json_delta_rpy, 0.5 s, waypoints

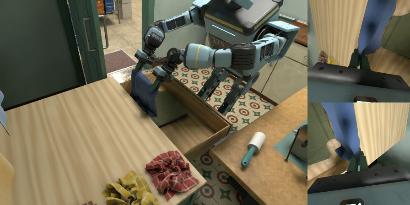R 630 -183 302, 57 -3 -82, 82 -4 57, 8. L 646 16 306, 58 -4 -82, -81 5 -58, 8. Base. Camera 1137 684 974, -44 -59 -68, -82 56 4

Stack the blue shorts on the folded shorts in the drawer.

{"right": {"position": {"x": 1.3, "y": -0.4, "z": -17.6}, "grip": 0.04}, "left": {"position": {"x": 1.4, "y": 0.5, "z": -17.5}, "grip": 0.04}, "base": {"forward": 0.0, "left": 0.1, "turn_left": 0.0}}
